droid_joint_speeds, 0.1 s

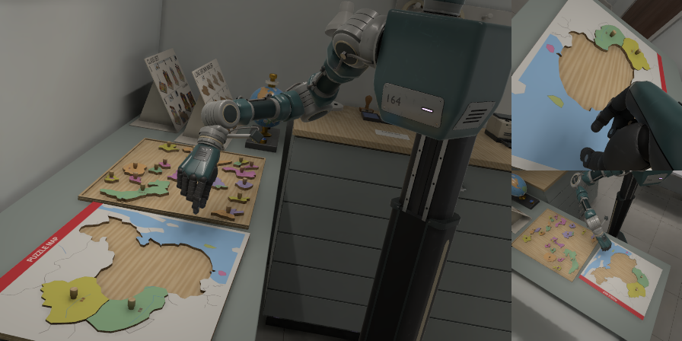R joints -39 43 23 120 68 -55 -35, 324 -323 79, 2 1 -100, 83 55 2, 11, tips 15 29 124, 15 65 125, 6 44 74, -10 40 66, -21 39 59. Torso joints 778. Base. Camera 959 545 564, -64 -70 -33, -76 63 14

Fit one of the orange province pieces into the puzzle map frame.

[-0.82, -0.52, 0.75, 0.13, 0.51, -0.03, -0.84, 0.89, 0.000, 0.000, 0.000, 0.000, 0.000, 0.000, 0.000, 0.000, 0.000, 0.000, 0.000, 0.000, 0.000, 0.000, 0.000, -0.001, 0.000, 0.000, 0.00]
